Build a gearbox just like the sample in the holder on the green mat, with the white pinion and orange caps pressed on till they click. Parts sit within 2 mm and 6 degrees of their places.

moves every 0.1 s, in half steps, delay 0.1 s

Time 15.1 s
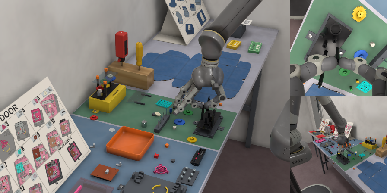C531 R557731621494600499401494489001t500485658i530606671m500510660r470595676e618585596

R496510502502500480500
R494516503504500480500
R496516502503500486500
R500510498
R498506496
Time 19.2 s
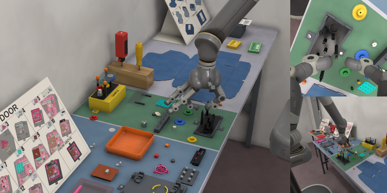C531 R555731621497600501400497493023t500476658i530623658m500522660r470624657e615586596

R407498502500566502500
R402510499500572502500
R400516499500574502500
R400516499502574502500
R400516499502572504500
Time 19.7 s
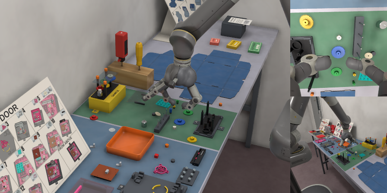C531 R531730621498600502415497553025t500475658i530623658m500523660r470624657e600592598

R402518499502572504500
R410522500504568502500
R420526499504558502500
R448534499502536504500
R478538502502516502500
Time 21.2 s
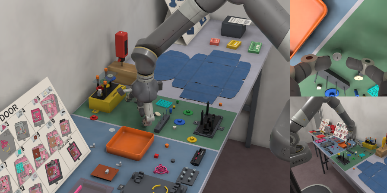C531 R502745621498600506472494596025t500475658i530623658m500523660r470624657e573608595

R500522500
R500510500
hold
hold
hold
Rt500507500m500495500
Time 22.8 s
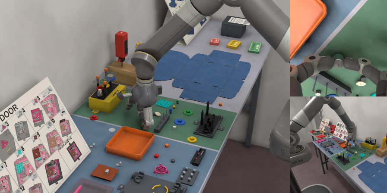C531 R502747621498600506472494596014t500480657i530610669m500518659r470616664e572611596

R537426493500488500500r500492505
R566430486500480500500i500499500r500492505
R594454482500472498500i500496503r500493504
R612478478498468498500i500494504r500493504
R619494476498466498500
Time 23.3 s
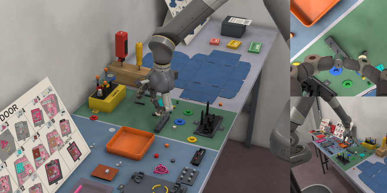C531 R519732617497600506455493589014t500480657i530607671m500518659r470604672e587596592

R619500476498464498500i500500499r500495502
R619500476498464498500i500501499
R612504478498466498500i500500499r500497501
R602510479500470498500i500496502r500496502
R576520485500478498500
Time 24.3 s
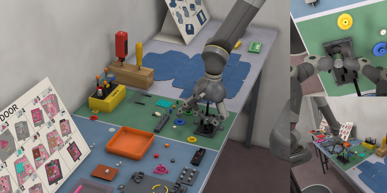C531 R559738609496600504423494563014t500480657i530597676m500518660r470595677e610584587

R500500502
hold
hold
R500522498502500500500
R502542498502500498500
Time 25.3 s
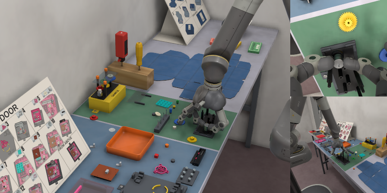C531 R559746609496600505423494563014t500480657i530595676m500518659r470595677e602588590

hold
hold
hold
R502504500
R502508500
hold
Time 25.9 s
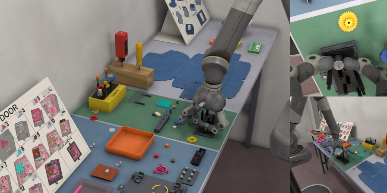C531 R560747610496600506423493563014t500480657i530595676m500518660r470595677e601588591

hold
hold
hold
Rt500502499m500496498
Rt500499500m500499500
Rt500498500m500501500
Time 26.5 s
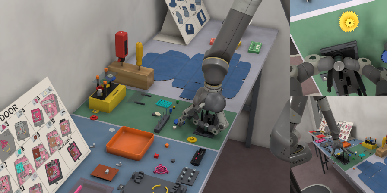C531 R560748610496600506423494563014t500480657i530595676m500518660r470595677e601589591

Rt500497500m500503500
Rt500497500m500503500
hold
Rt500499500i500504498m500502500r500504498
Ri500507497m500501500r500507497
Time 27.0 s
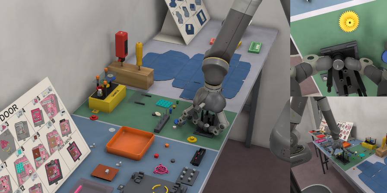C531 R560748610496600505423494563021t500477657i530595676m500521660r470595677e601589591

R500494500i500515492r500515492
R500482500t500499501i500517490r500517490
R500478500i500516489r500518488
Ri500512491r500513491e512494503
Ri500510493r500510492
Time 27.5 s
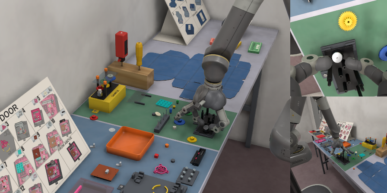C531 R560745610496600506423493563022t500476658i530613666m500522660r470613667e603587590

Ri500507494r500506495
Ri500505496r500503497
R498486500500502500500t500501500m500499500r500504496
R496466502500504500500t500503499i500499501m500496498r500502498
R477458506498520500500t500501500i500501499m500499500r500504496
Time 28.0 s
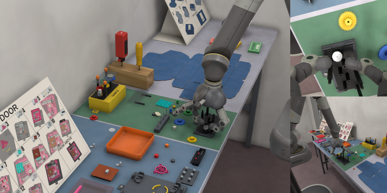C531 R559743610496600506423494564023t500476658i530624658m500522660r470621661e605587590

R451468514496542498500t500503499i500498502m500496498r500503497
R426486520494560497500t500502500i500502498m500499501r500505496
R418504523494570497500t500501500i500501500m500498500r500504496
R420514523496570500500t500501500i500502499m500500501r500505495
R424516521496564502500i500500501m500498499r500503497
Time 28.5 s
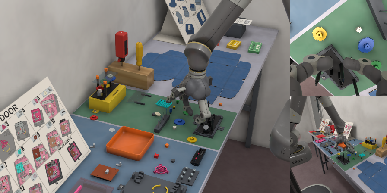C531 R545737614500600503457497590017t500478658i530624658m500518659r470621661e600588590

R440518517496550502500t500499500i500500499m500501500r500505496
R463524511498532502500t500501500i500499500
R483522507500516502500i500501499m500501501
R494510501
hold
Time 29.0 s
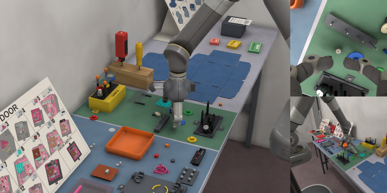C531 R532743617500600499497501600016t500479658i530624657m500519659r470623659e588596593

hold
Rr500502498
R500510500
R498526500
R498536500e483520515
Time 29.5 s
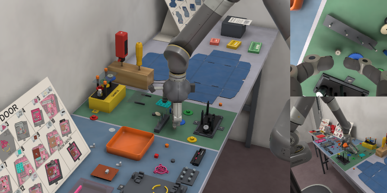C531 R531745617500600500497500600016t500479658i530625657m500519660r470623659e586598594

R498532500r500503497e485518513
R500520500e489510507
R500508498e496504502
hold
R502500500
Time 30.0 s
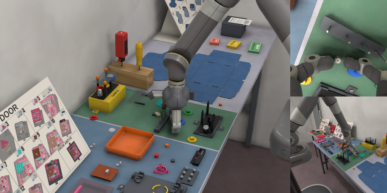C531 R531751617500600500497500600016t500479658i530625657m500519660r470623659e584600596

hold
hold
Rt500504500m500496500r500502498
Rt500505500m500495500
Rm500495500
Rt500504500m500495500
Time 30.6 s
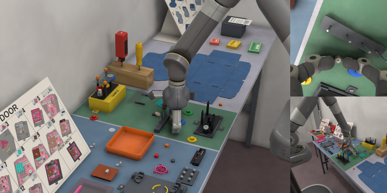C531 R531751617500600500497500600011t500482658i530625657m500516660r470622660e584600596

Rt500503500m500495500
Rt500503500m500495500
Rt500499500m500499500
Rt500501499i500498502m500497498r500502498
R500498500t500502498i500493506m500495497r500499501
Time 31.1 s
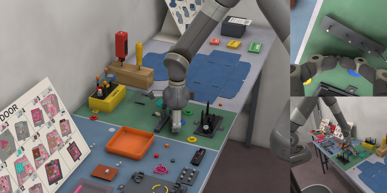C531 R531750617500600500497500600004t500485658i530625657m500512661r470621660e584600596

R500478500m500496497r500496503
R504456498500498500500t500504498i500492506m500495497r500494505
R519432494500488500500i500492506m500494497r500493506
R537422489500476500500i500492506r500492506
R568436482500458500500i500492505
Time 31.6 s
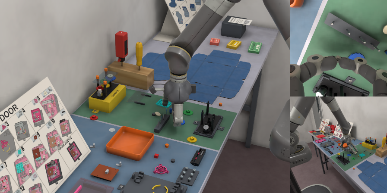C531 R533742617499600500493500600003t500484658i530616664m500511660r470616665e590595593

R592458476500442498500i500492505r500494504
R597476474500438498500i500492505
R584490475498444498500i500492505r500496502
R560508483498462498500i500492505r500496502
R535520491498478498500i500493503r500496502
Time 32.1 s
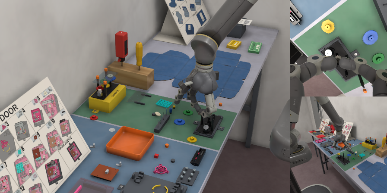C531 R555731611499600501447499585003t500484658i530604672m500511660r470607671e610583585

R514516495498490498500r500494503
hold
Ri500498501r500495503
Ri500498501r500495502
hold
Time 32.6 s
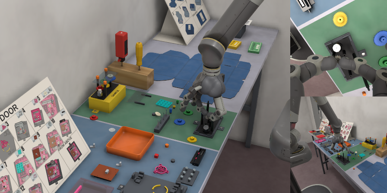C531 R559733609500600500438500579003t500484658i530596675m500511660r470600674e611583585

hold
R500518498m500495498r500498501
R500536498500498502500
R500534500
R502520502
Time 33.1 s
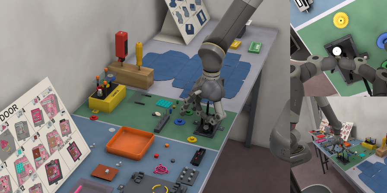C531 R559738609499600499438500578003t500485658i530595676m500511660r470595676e608585588

R502514502
R502510502
R500506500
hold
hold
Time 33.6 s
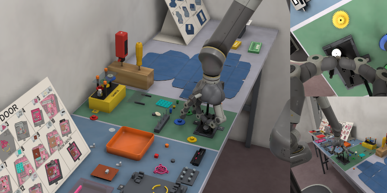C531 R560741610499600500438500578003t500485658i530595676m500511660r470595676e606586590

hold
R502508500502500502500
R500514500504500504500
R500518498504500504500
R502522498506500503500
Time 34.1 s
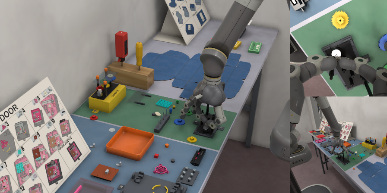C531 R560742610497600501438497578003t500484657i530595676m500511659r470595676e606586590

Rt500503499i500504498m500495499r500504498
Ri500505498m500494498r500505497
R500508502i500504498m500492496r500504498
Rt500502501i500499500r500499500
hold
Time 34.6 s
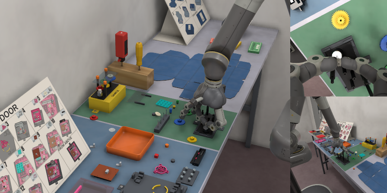C531 R560744609496600504438495578004t500485655i530599674m500513661r470599674e604587589

R500510500i500497502m500491496r500497502
R500512500
hold
hold
R500506500
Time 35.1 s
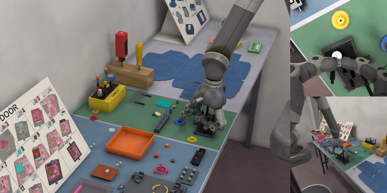C531 R560744609496600504438495578004t500486655i530596676m500514661r470596676e604587589

R500500500
R500496500
R500492500
hold
hold
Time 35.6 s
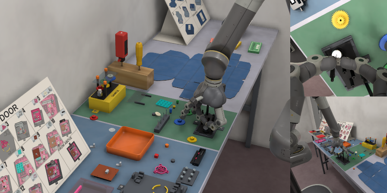C531 R560743609496600504438495578005t500484658i530596676m500512661r470596676e605586588

hold
R500498500
R500496500
hold
hold
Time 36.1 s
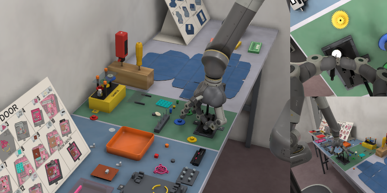C531 R560742609496600504438495578005t500484658i530596676m500512661r470596676e605586588

hold
R500482500498500498500
R500464500494500495500e530488497
R498458500494500495500e531486495
R500466502496500496500
R498480500
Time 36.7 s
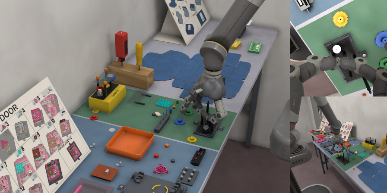C531 R560735609499600501438499578005t500484658i530596676m500512661r470596676e610584587

hold
hold
hold
R498520500504500504500
R498536500507500509500
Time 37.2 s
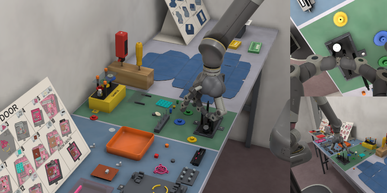C531 R559735609498600501438498578005t500484658i530596676m500512661r470596676e610583586

R500534500507500507500
R502522500504500504500
R502514500
R502512502
hold
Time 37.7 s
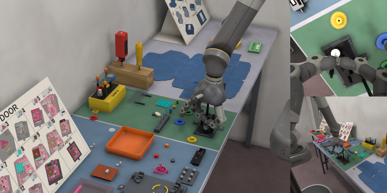C531 R559741610495600504438493578005t500484658i530596676m500512661r470596676e607585588

hold
hold
hold
R500504500
R500508500
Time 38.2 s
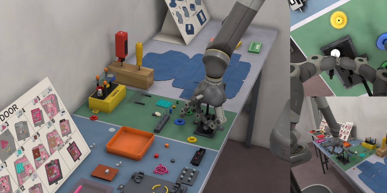C531 R559741610495600504438493578005t500484658i530596676m500512661r470596676e606585588

R500512500
R500512500498502498500
R500512500
R500514500498500500500
R500512502493498505500t500502501i500499500m500491494r500499500
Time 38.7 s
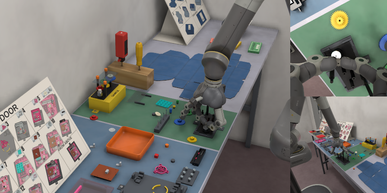C531 R560743610496600504438495579004t500485656i530596676m500513661r470596676e604587590

R500510502491500509500
R500510502501500506500
R498510500514500497500e476500472
R496508500513500489500e466504473
R496508502506500482500e465510491
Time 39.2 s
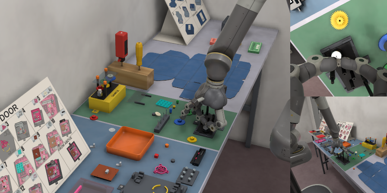C531 R560744610495600507438492578004t500485655i530594676m500513660r470595676e604587589

R498508502493500487500e484512519
R498508504484500499500
R500508504492500505500
R500508502503500508500
R498508498505500507500
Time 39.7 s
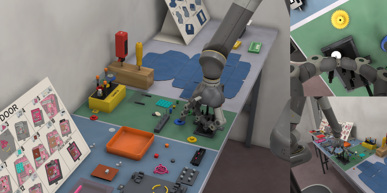C531 R560744610498600501438498578004t500485655i530594676m500513660r470595676e604588593

hold
R498508502
hold
hold
R498510502
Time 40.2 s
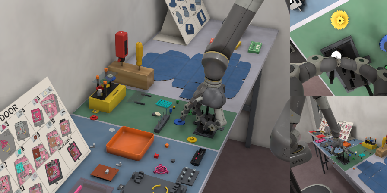C531 R560744610496600503438495578004t500485655i530594676m500513660r470595676e605587591

R498512500
R498514502
R498512502
Rt500503502m500492497
hold
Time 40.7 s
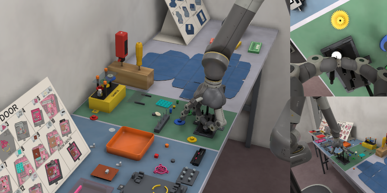C531 R560744610496600503438495578004t500485654i530594676m500513660r470595676e605587591

hold
R498506502
R498500502
R498496502
R498494502
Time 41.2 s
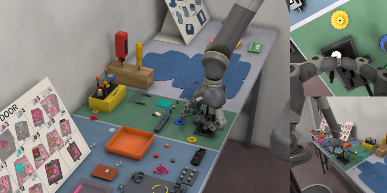C531 R560743610496600503438495578005t500485656i530594676m500513661r470595676e605587591

R498494500
hold
hold
hold
hold
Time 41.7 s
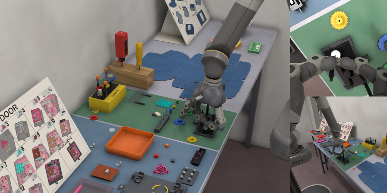C531 R559742610496600503438495578005t500484658i530594676m500512660r470595676e606586590

R500498500t500505497m500493497
hold
hold
hold
R502482500498500498500
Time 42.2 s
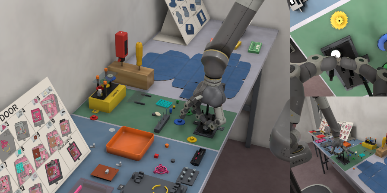C531 R559742610496600503438495578005t500485657i530594676m500513661r470595676e606586590

R502462500496500496500
R500458498494500495500
R500466498494500495500m500494498
R500480500
hold
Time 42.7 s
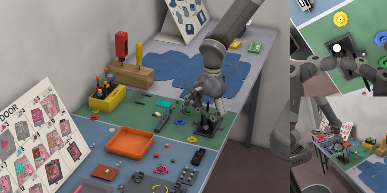C531 R560733609499600500438500578005t500485657i530594676m500513661r470595676e612583587

hold
hold
R498520500504500502500
R496538500508500505500
R498534500506500505500
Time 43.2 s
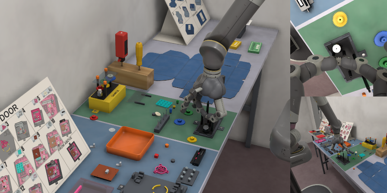C531 R559737610498600502438497579005t500485657i530595676m500513662r470595676e609585588

R502522502
R504514502
R500510502
R500506500
hold
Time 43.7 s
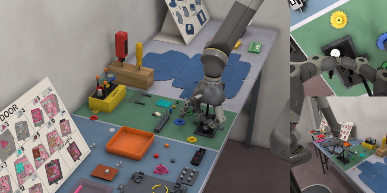C531 R559741610497600503438495578005t500485657i530595676m500513662r470595676e607586590

hold
hold
R500504500
R500508500
R500512500
R500512500
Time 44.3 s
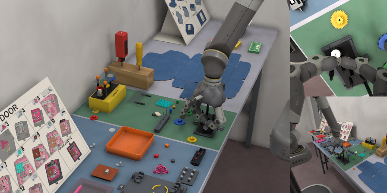C531 R560742610497600503438495578005t500485657i530595676m500513662r470595676e606586590

R500510500
R500512500
R500512500495500506500
R500510502493500511500
R502508502503500506500e503502506
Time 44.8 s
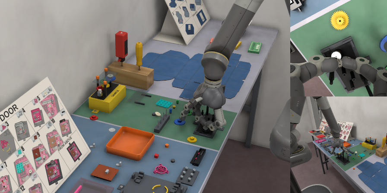C531 R560744610495600502438495579004t500487653i530595676m500514662r470595676e605587592

R500508500512500497500
R498508500511502487500
R498506502504502482500t500501503m500491496
R498506502493500489500
R500508504484500501500
